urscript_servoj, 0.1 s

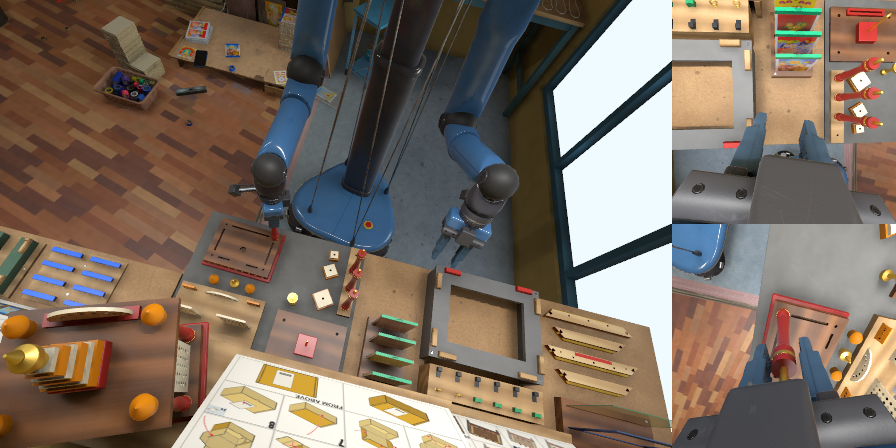R joints -12 26 70 0 -96 -113, 581 -113 970, 0 0 -100, 82 57 0, 34. L joints 18 10 112 8 -98 -16, 540 338 1092, 42 0 -91, 0 -100 0, 39. Torso joints 845. Base. Camera 960 129 1822, -46 -8 -89, -40 91 13
servoj([-0.2010, 0.4521, 1.2163, 0.0030, -1.6672, -1.9726]) # right
rq_move(163) # right
servoj([0.3220, 0.1675, 1.9623, 0.1323, -1.7138, -0.2713]) # left
rq_move(150) # left
set_torso([0.845])
set_base([0.000, 0.000, 0.0000])

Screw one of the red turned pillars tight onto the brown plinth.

servoj([-0.2022, 0.4435, 1.2307, 0.0004, -1.6658, -2.3347]) # right
servoj([0.3219, 0.1670, 1.9632, 0.1321, -1.7140, -0.2714]) # left
